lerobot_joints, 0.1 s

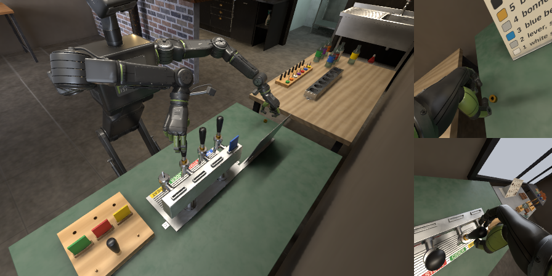R joints 119 9 -113 93 -90 96 -51, 493 -52 1072, 0 0 -100, 62 -79 0, 37, tips 15 19 125, 24 71 125, 6 72 125, -10 41 59, -22 40 53. L joints 75 77 -101 66 99 -28 -1, 493 609 852, 0 -1 -100, -98 -21 0, 19, tips 17 -23 106, 17 -70 108, 6 -43 74, -10 -40 66, -22 -39 60. Torso joints 439. Base. Camera 903 -372 1590, -49 54 -69, 72 70 3
{"right_j1.pos": 119.3, "right_j2.pos": 8.9, "right_j3.pos": -112.6, "right_j4.pos": 93.3, "right_j5.pos": -90.1, "right_j6.pos": 95.7, "right_j7.pos": -51.1, "right_grip.pos": 39, "right_thumb_x.pos": 14.9, "right_thumb_y.pos": 19.0, "right_thumb_z.pos": 124.6, "right_index_x.pos": 24.1, "right_index_y.pos": 71.0, "right_index_z.pos": 125.1, "right_middle_x.pos": 6.1, "right_middle_y.pos": 71.5, "right_middle_z.pos": 125.3, "right_ring_x.pos": -9.6, "right_ring_y.pos": 41.1, "right_ring_z.pos": 59.1, "right_little_x.pos": -21.5, "right_little_y.pos": 40.4, "right_little_z.pos": 52.9, "left_j1.pos": 74.8, "left_j2.pos": 76.7, "left_j3.pos": -100.7, "left_j4.pos": 65.6, "left_j5.pos": 98.6, "left_j6.pos": -28.1, "left_j7.pos": -0.8, "left_grip.pos": 19, "left_thumb_x.pos": 16.8, "left_thumb_y.pos": -23.2, "left_thumb_z.pos": 106.4, "left_index_x.pos": 16.9, "left_index_y.pos": -70.2, "left_index_z.pos": 107.9, "left_middle_x.pos": 6.3, "left_middle_y.pos": -43.3, "left_middle_z.pos": 73.8, "left_ring_x.pos": -9.7, "left_ring_y.pos": -40.4, "left_ring_z.pos": 65.9, "left_little_x.pos": -21.7, "left_little_y.pos": -38.8, "left_little_z.pos": 59.6, "t1.pos": 438.5, "forward.pos": 0.0, "left.pos": 0.0, "turn_left.pos": 0.0}

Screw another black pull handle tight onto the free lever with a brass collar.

{"right_j1.pos": 119.5, "right_j2.pos": 17.9, "right_j3.pos": -110.8, "right_j4.pos": 104.4, "right_j5.pos": -100.6, "right_j6.pos": 83.5, "right_j7.pos": -70.6, "right_grip.pos": 39, "right_thumb_x.pos": 14.9, "right_thumb_y.pos": 21.0, "right_thumb_z.pos": 124.6, "right_index_x.pos": 24.0, "right_index_y.pos": 72.0, "right_index_z.pos": 125.1, "right_middle_x.pos": 6.0, "right_middle_y.pos": 73.1, "right_middle_z.pos": 125.3, "right_ring_x.pos": -9.6, "right_ring_y.pos": 40.1, "right_ring_z.pos": 62.1, "right_little_x.pos": -21.5, "right_little_y.pos": 40.4, "right_little_z.pos": 56.9, "left_j1.pos": 74.6, "left_j2.pos": 76.5, "left_j3.pos": -100.7, "left_j4.pos": 65.2, "left_j5.pos": 99.0, "left_j6.pos": -28.0, "left_j7.pos": -1.1, "left_grip.pos": 19, "left_thumb_x.pos": 16.8, "left_thumb_y.pos": -23.6, "left_thumb_z.pos": 106.4, "left_index_x.pos": 16.9, "left_index_y.pos": -70.3, "left_index_z.pos": 107.9, "left_middle_x.pos": 6.3, "left_middle_y.pos": -43.3, "left_middle_z.pos": 73.7, "left_ring_x.pos": -9.7, "left_ring_y.pos": -40.4, "left_ring_z.pos": 66.0, "left_little_x.pos": -21.3, "left_little_y.pos": -38.9, "left_little_z.pos": 59.1, "t1.pos": 438.7, "forward.pos": -0.2, "left.pos": 0.0, "turn_left.pos": 0.0}
